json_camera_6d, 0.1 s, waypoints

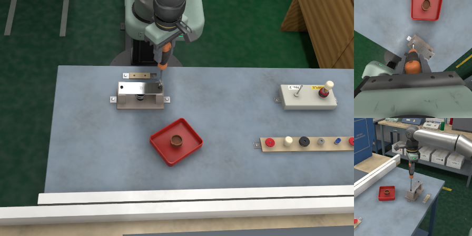R -37 -176 1093, -10 52 85, -71 56 -43, 33. Base. Camera 1067, 10 -52 -85
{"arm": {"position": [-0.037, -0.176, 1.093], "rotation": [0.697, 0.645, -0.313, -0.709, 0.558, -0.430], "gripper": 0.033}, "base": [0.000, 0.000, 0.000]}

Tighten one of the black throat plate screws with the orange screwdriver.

{"arm": {"position": [-0.037, -0.175, 1.095], "rotation": [0.689, 0.651, -0.318, -0.717, 0.549, -0.430], "gripper": 0.023}, "base": [0.001, 0.000, 0.000]}
